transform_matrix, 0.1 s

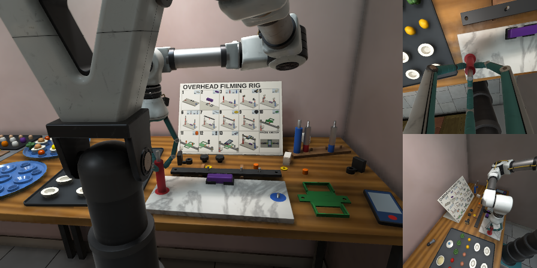R 280 11 906, 0 0 -100, -65 -76 0, 20, tips 0 -16 199, 15 9 199, -13 8 199. Base. Camera -368 -224 1253, 92 15 -35, 14 -99 -5
matrix: 0.762 -0.647 -0.001 0.280 -0.647 -0.762 0.000 0.011 -0.001 0.000 -1.000 0.906; gripper: 0.020; thumb: 0.000 -0.016 0.199; index: 0.015 0.009 0.199; middle: -0.013 0.008 0.199
base: 0.000 0.000 0.000

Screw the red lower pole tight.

matrix: 0.270 -0.963 0.003 0.282 -0.963 -0.270 -0.006 0.011 0.006 -0.001 -1.000 0.906; gripper: 0.006; thumb: 0.000 -0.003 0.195; index: -0.001 -0.004 0.192; middle: 0.003 -0.002 0.192
